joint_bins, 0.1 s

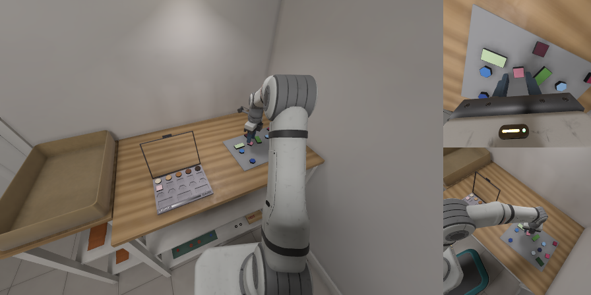R joints 8 36 88 1 56 -57, 649 -80 849, 0 1 -100, 75 -66 -1, 36. Torso joints 372. Base. Camera 6 142 1408, 72 -7 -69, -9 -100 0

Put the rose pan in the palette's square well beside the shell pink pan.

128 129 128 128 128 128 84 128 128 128 128
